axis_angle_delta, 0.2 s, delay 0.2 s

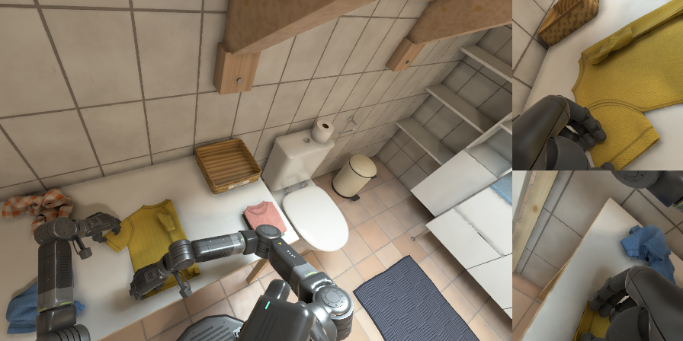R 358 163 16, 0 4 -100, 3 100 4, 26, tips 15 27 124, 21 68 125, 4 69 125, -12 66 121, -28 67 110. L 606 234 17, 2 -3 -100, -37 93 -4, 26, tips 15 -26 124, 21 -67 125, 4 -68 125, -13 -65 122, -28 -67 109. Base. Camera 108 147 994, 45 -46 -76, -48 -85 23

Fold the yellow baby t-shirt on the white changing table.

right position: 0.0 -0.4 -0.2; rotation: 1.00 0.05 0.00 0.7; gripper: 1.2; thumb: 0.1 1.0 -0.3; index: 0.0 -0.5 -0.2; middle: 0.0 -0.3 -0.1; ring: 0.0 -0.3 0.0; little: 0.0 -0.1 0.0
left position: 0.1 -0.3 -0.2; rotation: -0.99 0.10 0.04 0.1; gripper: 1.0; thumb: 0.1 -1.0 -0.3; index: 0.0 0.7 -0.2; middle: 0.0 0.4 -0.1; ring: 0.0 0.4 0.0; little: 0.1 0.4 0.0
base: 0.0 0.0 0.0
